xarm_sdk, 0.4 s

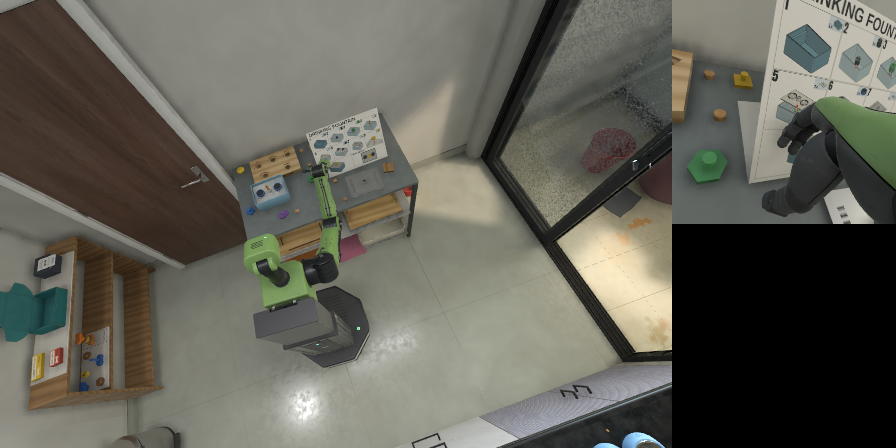R 707 -262 959, 11 14 -98, 87 -49 2, 54, tips 15 12 125, 24 81 125, 6 81 125, -10 40 66. Base. Camera -364 -311 2447, 44 3 -90, -25 -96 -16
arm.set_servo_cartesian([706.7, -261.8, 958.8, 178.7, -10.2, 60.6])
arm.set_gripper_position(477)
arm.move_thumb(15.0, 12.3, 124.6)
arm.move_index(23.6, 81.1, 125.4)
arm.move_middle(6.3, 81.2, 125.4)
arm.move_ring(-10.1, 40.4, 66.4)
base.move(0.0, 0.0, 0.0)

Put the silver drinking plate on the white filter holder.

arm.set_servo_cartesian([677.6, -356.4, 946.8, 177.6, -4.6, 53.2])
arm.move_thumb(15.0, 12.1, 124.6)
arm.move_index(23.5, 82.1, 125.4)
arm.move_middle(6.3, 80.9, 125.3)
arm.move_ring(-10.1, 40.4, 66.7)
